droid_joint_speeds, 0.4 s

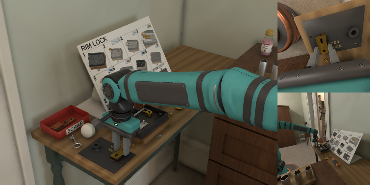R joints -20 1 109 0 70 80, 613 199 24, 0 0 -100, 87 49 0, 27. Base. Camera -200 497 725, 79 -35 -50, -40 -92 1

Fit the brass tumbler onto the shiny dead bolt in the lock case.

[0.08, 0.00, -0.15, 0.00, 0.16, -0.08, 1.00, 0.000, 0.000, 0.000]
